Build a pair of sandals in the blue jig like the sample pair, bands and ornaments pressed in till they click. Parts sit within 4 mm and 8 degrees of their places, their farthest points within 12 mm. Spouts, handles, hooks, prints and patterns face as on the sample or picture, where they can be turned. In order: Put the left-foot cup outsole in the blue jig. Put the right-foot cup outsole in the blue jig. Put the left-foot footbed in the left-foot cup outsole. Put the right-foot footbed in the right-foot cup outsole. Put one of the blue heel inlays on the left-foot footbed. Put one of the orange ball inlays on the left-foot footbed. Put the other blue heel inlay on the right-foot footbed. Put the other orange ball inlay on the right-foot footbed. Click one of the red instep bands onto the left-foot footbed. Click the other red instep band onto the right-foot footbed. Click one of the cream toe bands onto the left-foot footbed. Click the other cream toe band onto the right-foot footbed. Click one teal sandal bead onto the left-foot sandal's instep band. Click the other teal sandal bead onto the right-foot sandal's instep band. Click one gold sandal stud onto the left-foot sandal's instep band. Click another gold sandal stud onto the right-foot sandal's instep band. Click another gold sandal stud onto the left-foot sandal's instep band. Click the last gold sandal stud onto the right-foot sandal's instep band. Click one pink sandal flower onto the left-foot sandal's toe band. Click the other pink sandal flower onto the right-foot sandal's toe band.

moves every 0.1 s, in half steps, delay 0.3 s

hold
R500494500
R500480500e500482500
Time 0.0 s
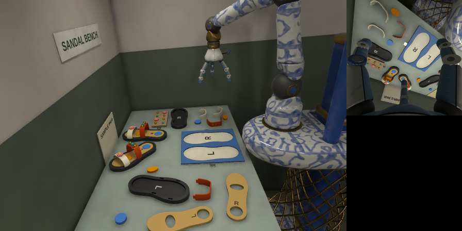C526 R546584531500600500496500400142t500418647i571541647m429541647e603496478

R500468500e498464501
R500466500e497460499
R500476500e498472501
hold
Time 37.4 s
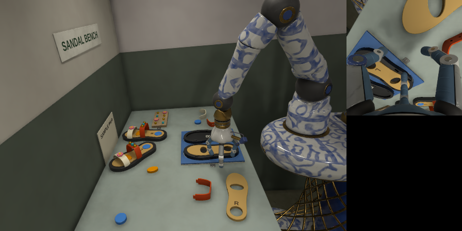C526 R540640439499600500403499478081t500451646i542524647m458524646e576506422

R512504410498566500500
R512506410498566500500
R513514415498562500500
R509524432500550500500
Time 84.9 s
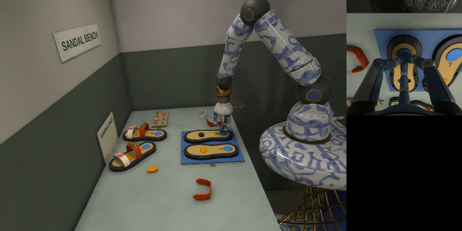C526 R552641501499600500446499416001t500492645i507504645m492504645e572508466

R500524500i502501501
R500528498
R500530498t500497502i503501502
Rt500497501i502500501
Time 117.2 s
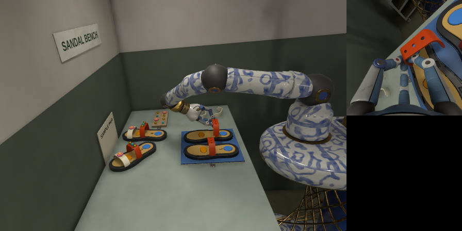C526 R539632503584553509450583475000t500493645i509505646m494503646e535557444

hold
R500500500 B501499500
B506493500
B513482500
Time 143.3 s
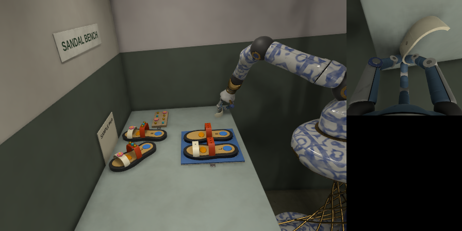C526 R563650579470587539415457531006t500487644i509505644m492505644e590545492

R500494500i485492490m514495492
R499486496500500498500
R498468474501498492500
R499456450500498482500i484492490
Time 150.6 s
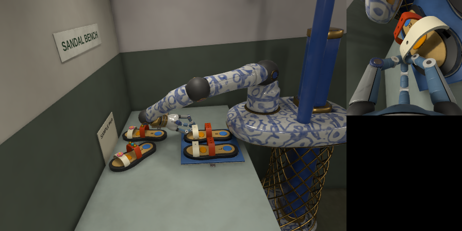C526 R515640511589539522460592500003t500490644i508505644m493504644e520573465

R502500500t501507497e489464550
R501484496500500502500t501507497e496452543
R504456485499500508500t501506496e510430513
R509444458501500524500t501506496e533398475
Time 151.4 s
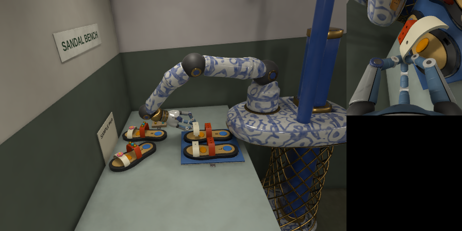C526 R515633507586547523452588501003t500490644i508505644m493504644e520549477

R524496390503500564500t501506497
R522496392503502564500t501506497
R522496392501502564500t501506497
R524498392498502563500t501506497
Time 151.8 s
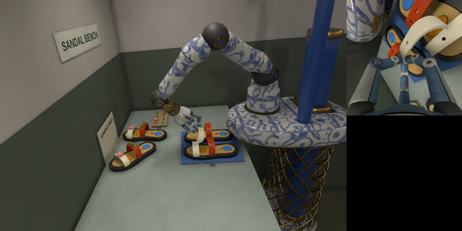C526 R519629484557578525419558502003t500489644i508505644m493504644e541522463

R524500392499502565500t501506497
R522506392499502565500t501506497
R522518394498502563500t501506497e627522424
R518534409497500553500t501506497e618550414
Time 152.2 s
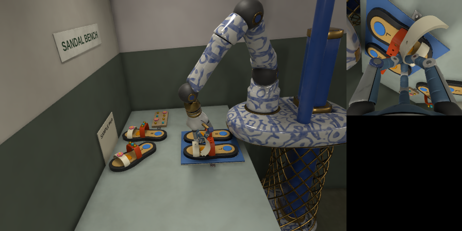C526 R523629464520594526402520504003t500489644i508505644m493504644e566508455

R515552431497500539500t501506497
R507564459498500527500t501506497
R501570480498500514500t501506497
R501554494t501506497
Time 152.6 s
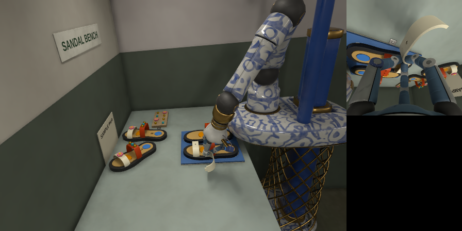C526 R527634439473593525405471506003t500489644i508505644m493504644e592512441

R500526500t501506497
Rt501506497
Rt501506497
Rt501506497
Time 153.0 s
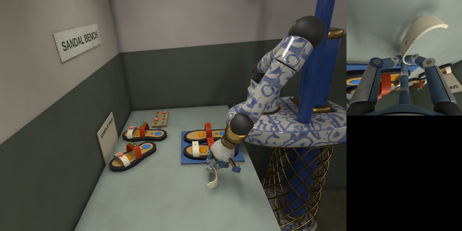C526 R528646433462589524409459507003t500489644i508504644m493504644e599525429

R498504500t501506497
R498510500498500502500t501506497
R498512500498502502500t501506497i480491486
R498510500t501506497
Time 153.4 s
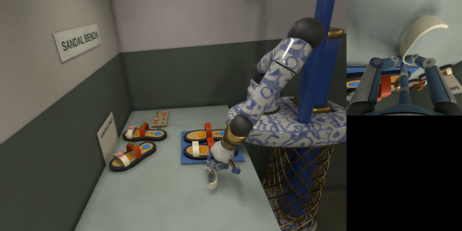C526 R528648433462589523409459507003t500489644i508504644m493504644e598525429

R498508500t501503499i490495494m507499497
Rt500499500i500499500m501500500
Ri501500500m499500500
Rt500498500i501500500m499501500
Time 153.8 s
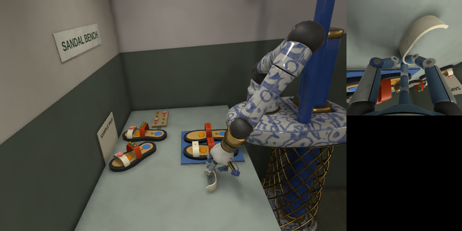C526 R528650433461589523409458508003t500489644i508505644m493504644e598527428

Rt500498500i501501500m498501500
Rt500497500i502501500m498502500
Rt500495500i503502500m497503500
Rm498502500
Rt500497501i504502501m495503501
Rt500497502i504502502m494503502
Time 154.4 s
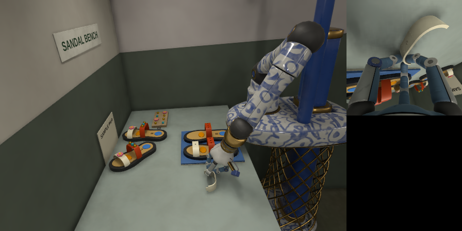C526 R528650433461589523409458508010t500486644i511506644m490506644e597527427

Ri504502502
Rt500498501i503502501m496502501
Rm498501501
Rt500499501
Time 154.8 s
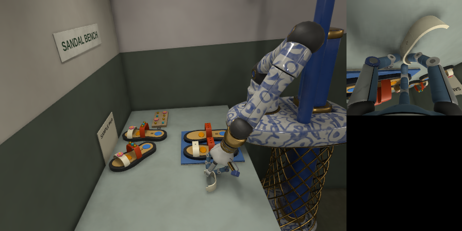C526 R528650433461589523409458508019t500482645i515508645m486509645e597528427

hold
R502500500504498501500
R504498499511496507500
R504498499514494512500t500499500
R506498497516494512500
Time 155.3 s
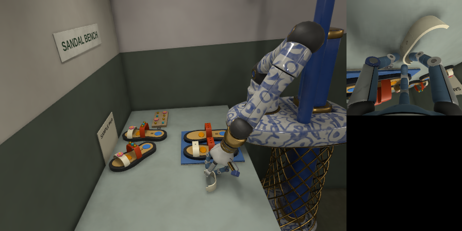C526 R528650433461589523409458508025t500480647i518510646m482511647e597528427

R504500497513496508500
R502500498507498505500
R500500500
hold
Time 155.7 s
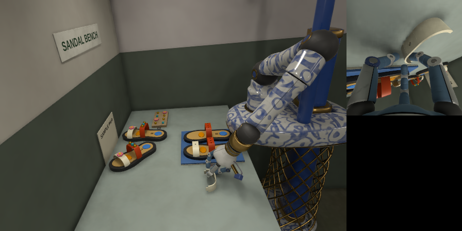C526 R528650433455584530412452500025t500479647i518510646m482511647e606534424

Rt500505500i496498500m504497500
hold
Rt500505500m504497500
Rt500505500i496498500m505497500
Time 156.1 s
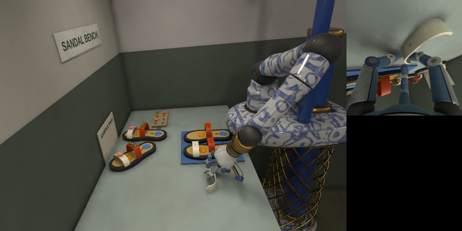C526 R529650433452582532413450498026t500479647i518510646m482511647e609536423

Rt500505500i496498500m505498500
Rt500505500i496498500m505497500
Rt500505500i496498500m505497500
Rt500505500i496498500m505497500
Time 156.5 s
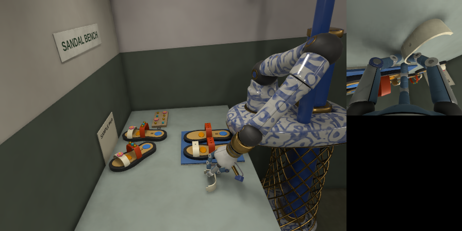C526 R529650433452582532413450498013t500486647i513508646m488507647e609536423

Rt500501500i501500500m505497500
Rt500505497i493495496m508495495
Rt500511493i485491490m515492489
Rt500516490i478488485m519489484
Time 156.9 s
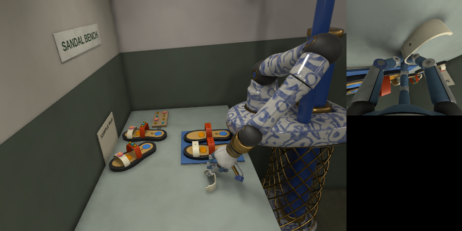C526 R529650433452582532413450498005t500491647i511507647m492505648e609536423

Rm518491486
Rt500513492i480489486m518491487
hold
hold
R500494502
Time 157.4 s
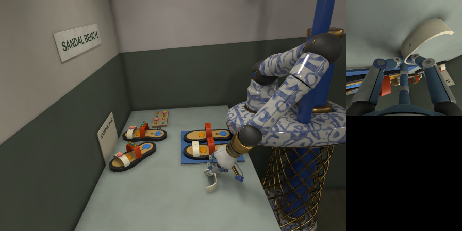C526 R529650433452582532413450498000t500493645i509505646m494503646e609536423

R500482502
R501454504500500498500
R497428510501500494500
R492418533501500480500
R486422560501502466500
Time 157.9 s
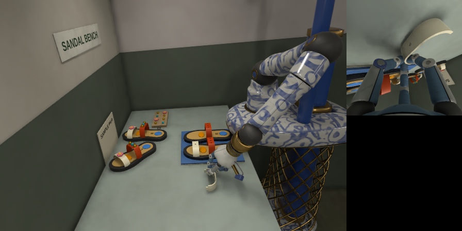C526 R529648433452582532413450498000t500493645i509506646m494503646e610535424

R479446586502502451500i481488487m518492488
R477470602502502443500
R474486608502502437500
R475494610499500436500
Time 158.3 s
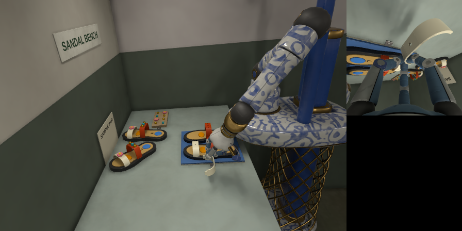C526 R527632440465588532407463498000t500493645i509506646m494503646e601516436

R475498612497500436500e373520547
R475500610497502436500
R475502610497502436500
R475502612495502436500
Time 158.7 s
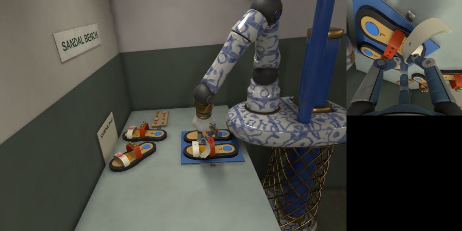C526 R523628463505594533400507498000t500493645i510505646m494503646e572507452

R477504612495502436500
R478508610496502438500
R479520602496502442500t501513493i480488486m518493488
R482534589497502448500e414624554
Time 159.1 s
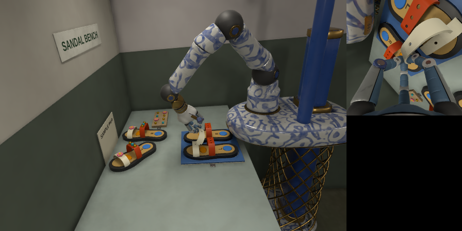C526 R519628486549582530414552498000t500493645i510505646m494503646e545519461

R488550562499502466500e441610538
R497556535500502482500
R500538514
hold
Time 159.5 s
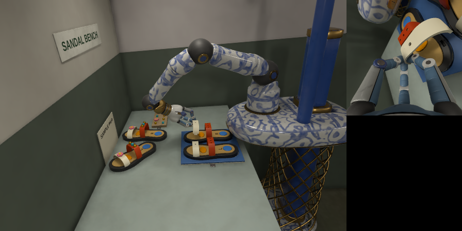C526 R515631508579555526444583497000t500493645i509505646m494503646e523542474

hold
R500498498500498500500
hold
R500502500
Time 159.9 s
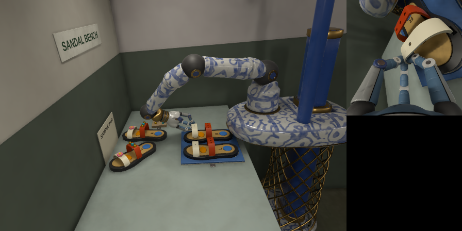C526 R514639513584548525451587497000t500493645i509505646m494503646e518554478

R502510500500502500500t501512493m518494488
R504520499500504500500t501512493
R502524500500504500500t501512493
R500520500t501512493
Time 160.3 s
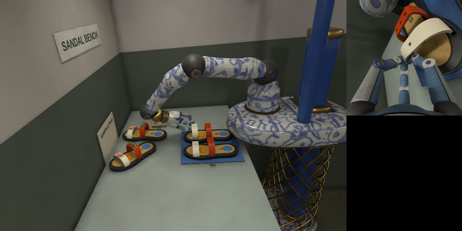C526 R514639513584548526451587496000t500493645i509505646m494503646e518554478

R500512500t501512493
Rt501512493
Rt501512493m518494489
Rt501512493
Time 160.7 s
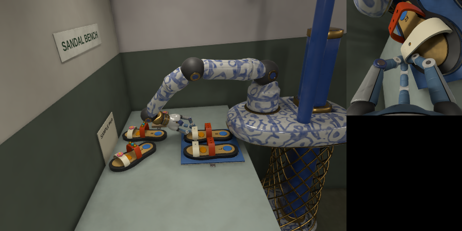C526 R515643512585548524452587498000t500493645i509505646m494503646e517557479

Rt501509495i484491490m514495492
Rt500503498i494497497m505498497
Rt500499500i501500500m500500499
Rt500499500i501500500m499501500
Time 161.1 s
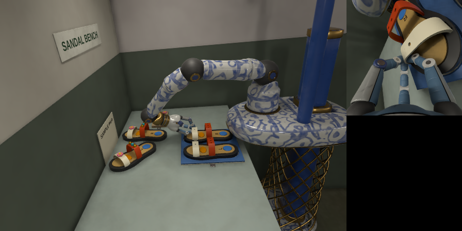C526 R514644512585548524451587497000t500493645i510505646m494503646e517558479

Rt500498500i501500500m499501500
Rt500498500i501501500m498501500
Rt500493500i505502500m494504500
Ri506503499m493505500
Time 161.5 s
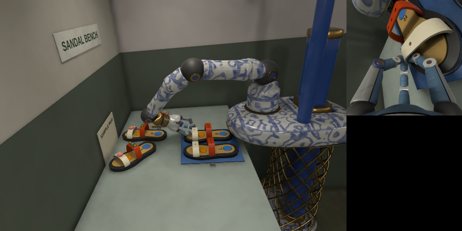C526 R514644512585548524451587498004t500491646i511507646m493504646e517557479

Rt500495501i506504500
Rt500497501i505504501m497502501
R498500500i505505502
R486498500
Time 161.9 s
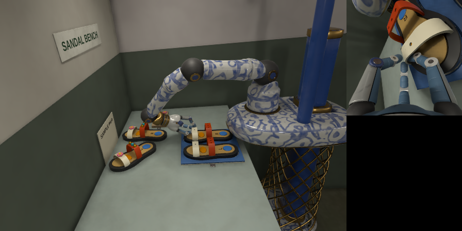C526 R514644512585548524451587498011t500487646i514507646m490506646e517557479

R474496500i504505501
R470494500i502505501
R472494502
R482494500i500502501
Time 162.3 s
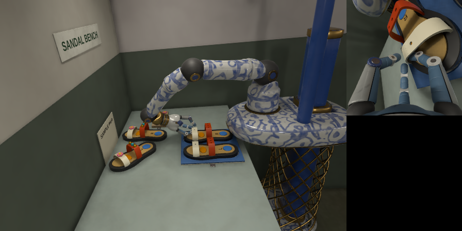C526 R513643512584548524451587497021t500483647i518509646m485509647e517558479

R494490499t500503500i499499500m503498500
R503472496495498509500t500505500i493494500m505497500
R507456493491496519500t500505500i489492499
R513460490486494528500t500502499i497497498m503498498
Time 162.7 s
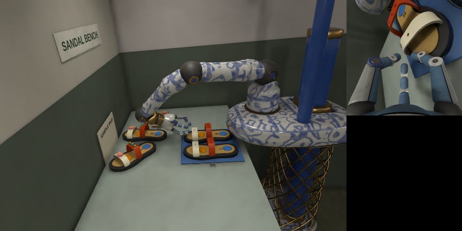C526 R508642512585548524451587497023t500483647i520513647m485509647e516561482

R513476488482494531500t500510495i489493493m513492493
R513484488482494533500t500502500i497498500m501499500
R513488488482492535500t500506497i491495496m508495496
R514492486482492535500t500507496i490495495m509495494
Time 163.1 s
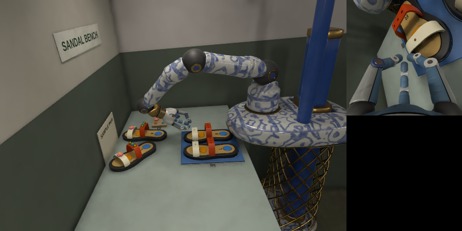C526 R509636511577560523441580490010t500488647i513507647m490506646e520546479

R514494486482492535500t500498501i502501502m497501502e551426501
R515496488484490534500t500499501i500501501m500499500
R515498488484490534500m501499500
R515498488484490534500t500504498i495497497m506497497
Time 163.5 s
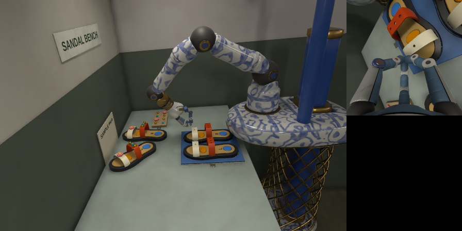C526 R511634508561577518426563479000t500492645i507504644m494503644e530527480

R515498488486490534500t500499501i501500501m497502501
R515500488489490536500
R515502488487490536500
R515506488486490534500
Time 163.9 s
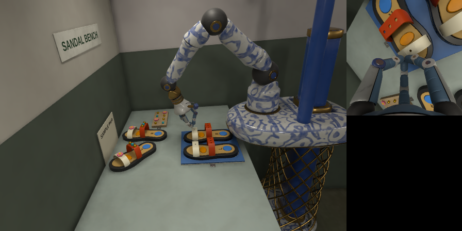C526 R514634505535593510413536465001t500491645i508504645m494503645e541513482

R513510490490490530500
R507518493494494519500
R502524498
R500526500
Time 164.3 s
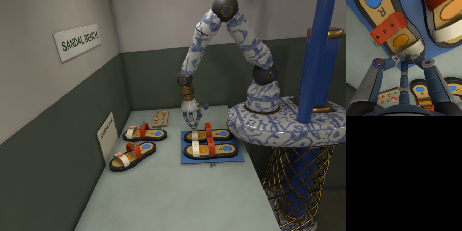C526 R516635502508600502410509456005t500490646i509505646m491505646e551503488

R500532500i500501501m500500501
R498532500t500502500i497498499m503498499
Rt500507497i490494495m510493495
Rt500514493i482489488m518489488
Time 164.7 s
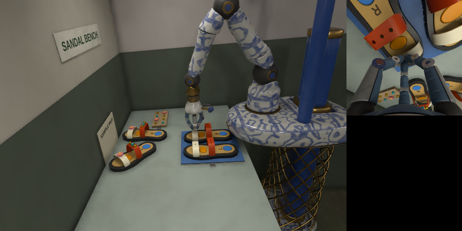C526 R517637501500600500411500454005t500490646i509505646m491506646e552502492

Rt500517490i478486484m520487484
R496524503i478486484m520488484
R498508502t500516490i477486483m521487483
R500488502t500516490
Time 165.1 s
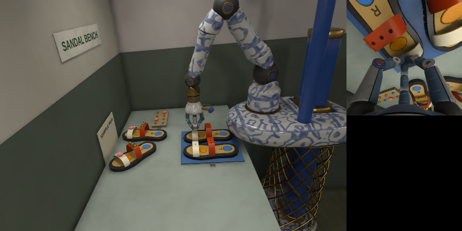C526 R517638501500600500411500454000t500494643i507505644m495504644e551503492

R500468502
R502456500t500516490
R502470500t500516491i479488484m520488484
Rt500515491i480488485m519489485
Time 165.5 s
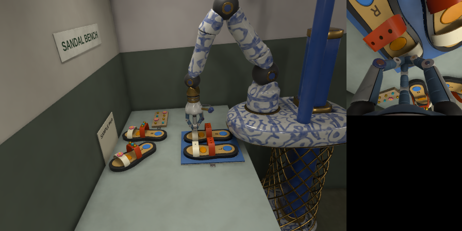C526 R517637501500600500411500454000t500494643i505504643m495503643e553502492

Rm519489486
Rt500513492i482489487m517490487
Rt500512493i484490489m516491489
Rt500500501i493495496m506496496
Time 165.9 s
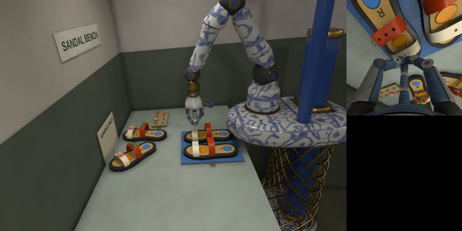C526 R517631501500600500411500454000t500494644i505504644m495503643e558499491

Rt500473509i519510507m480512508
Rt500445508i542523509m451529508
Rt500437502i554531505m448531505
Rt500455496i544526499m452528496
Ri530518493m472516493
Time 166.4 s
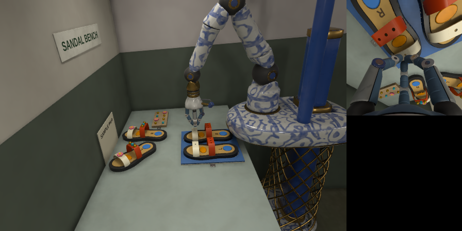C526 R517631501500600500411500454018t500479650i513507648m486508648e558499491

Rt500474493i516510494m486508495
Rt500472492
Rt500469490
Rt500466488
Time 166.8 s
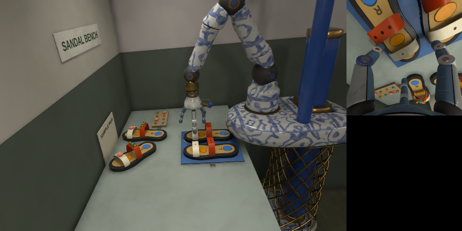C526 R516631501500600500411500454122t500442653i563536650m434539649e558499491

Rt500465486
Rt500465486
Rt500467487
hold
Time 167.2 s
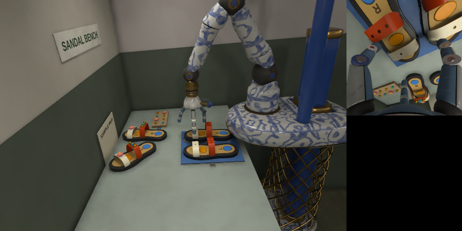C526 R515631501499600500412499453137t500435650i571541647m429541647e558499491

Rt500472489
Rt500473489
R520506499t500474490
R515500504t500491497i497498500m503498500
